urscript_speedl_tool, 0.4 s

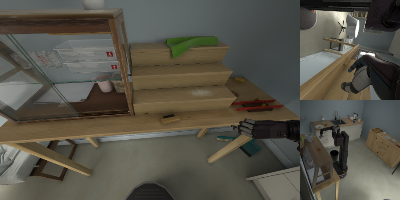R 356 360 215, -28 57 77, -94 0 -34, 20, tips 13 17 105, 13 62 105, 5 36 62, -8 34 56, -18 33 50. Base. Head 0 45. Camera 1449, 0 71 71, 100 0 0

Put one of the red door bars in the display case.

speedl(in_tool([-0.001, 0.012, -0.008, 0.00, 0.00, -0.01]), a=5)
rq_move(194)
set_thumb([0.000, 0.000, 0.000])
set_index([0.000, 0.000, 0.000])
set_middle([0.000, 0.000, 0.000])
set_ring([0.000, 0.000, 0.000])
set_little([0.000, 0.000, 0.000])
set_base([0.038, -0.043, -0.066])
set_head([0.00, 0.00])
